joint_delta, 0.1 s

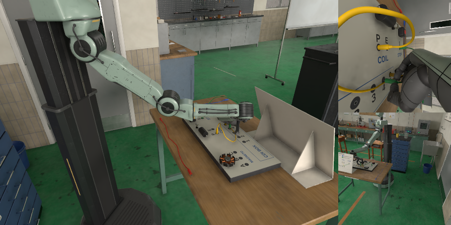R joints -21 45 45 54 -99 -154, 613 401 61, 19 66 -73, -96 28 0, 2, tips 22 41 128, 24 73 130, 8 52 88, -14 48 80. Torso joints 680. Base. Camera 759 -650 700, -40 78 -48, 90 43 -5

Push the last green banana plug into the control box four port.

R498503506495493513501t500500500i499501500m500500502r500500501 B500500500
